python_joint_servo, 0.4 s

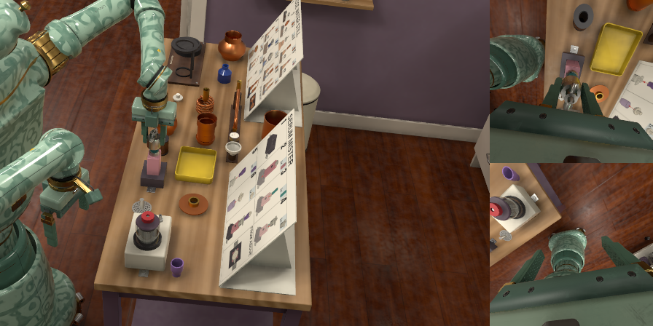R joints 127 38 -99 123 -102 103 -129, 401 -129 1000, 0 0 -100, 0 -100 0, 110. L joints -33 114 40 133 122 -87 11, 384 301 911, 0 2 -100, 96 28 1, 36. Torso joints 240. Base. Camera 1005 -924 2066, -21 72 -66, 92 37 11
right.servo_j([2.215, 0.664, -1.727, 2.150, -1.784, 1.792, -2.256])
right.gripper.move(0.110)
left.servo_j([-0.583, 1.996, 0.693, 2.325, 2.122, -1.521, 0.189])
left.gripper.move(0.036)
torso.move(0.240)
base.move(0.000, 0.000, 0.000)

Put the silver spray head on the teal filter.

left.servo_j([-0.608, 1.988, 0.681, 2.329, 2.073, -1.497, 0.187])
left.gripper.move(0.026)
